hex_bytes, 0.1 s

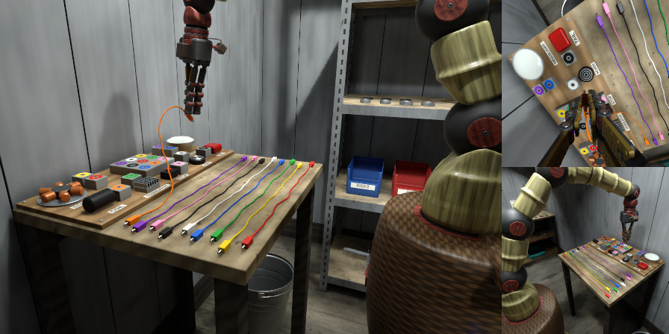R -167 131 931, -13 99 -1, 64 7 -77, 11. Base. Camera 310, 0 31 95, 100 0 0

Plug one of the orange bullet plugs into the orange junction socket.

74280C81C81E747878FFA800800800
